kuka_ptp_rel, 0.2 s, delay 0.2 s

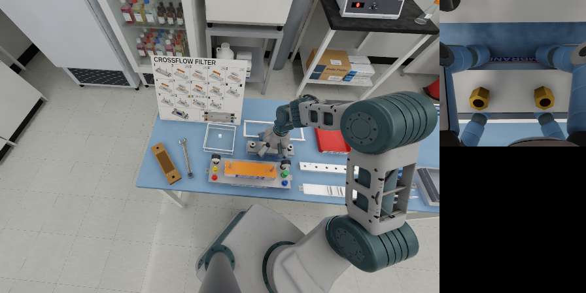R joints 14 -73 37 108 0 35 -24, 416 289 18, 0 0 -100, 12 99 0, 76, tips 0 -48 156, 48 0 157, 0 48 157, -48 0 157. Torso joints 592. Base. Head 43 62. Camera -13 207 745, 34 32 -89, 69 -73 0

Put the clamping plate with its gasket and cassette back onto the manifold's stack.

PTP_REL {A1 -0.03, A2 0.01, A3 -4.98, A4 0.35, A5 0.00, A6 4.60, A7 0.03}
GRIP(61.9)
